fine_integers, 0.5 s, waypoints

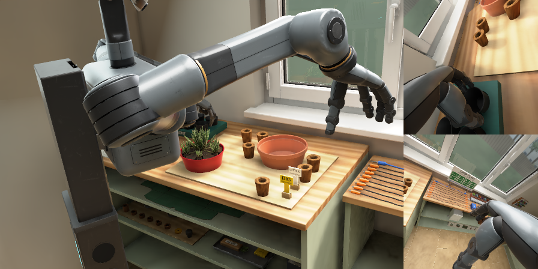R 383 -448 1204, 0 0 -100, 100 0 0, 96, tips 17 -13 122, 29 106 123, 6 107 125, -18 107 121. L 493 547 869, -6 15 -99, -90 43 12, 60, tips 16 -7 124, 27 -84 125, 6 -83 125, -14 -42 57. Base. Camera -189 -998 1520, 37 84 -39, 89 -44 -10
38285,-44821,120418,22153,22248,24,9600,1684,-1274,12192,2906,10600,12348,560,10703,12460,-1797,10683,12107,49289,54743,86943,-16475,26331,2444,6040,1618,-678,12382,2697,-8433,12492,560,-8304,12481,-1351,-4249,5738,0,0,0

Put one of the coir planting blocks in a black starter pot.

38252,-44894,120403,22153,22248,34,9600,1682,-1267,12195,2905,10594,12350,560,10697,12462,-1797,10676,12109,53033,50624,91556,-16909,26326,1985,7876,1717,140,12379,2780,-9355,12490,560,-9413,12478,-1337,-4081,6558,0,2,-2
